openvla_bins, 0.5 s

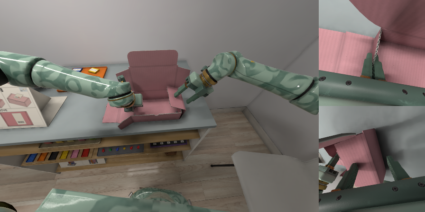R 110 -38 502, -57 50 65, 82 36 44, 68. L -128 -5 538, -3 16 99, 100 -5 4, 2. Base. Head 6 52. Camera 446, 0 -62 -78

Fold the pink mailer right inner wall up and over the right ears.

103 132 130 142 161 96 133 128 128 128 128 128 128 0 128 128 128 128 128
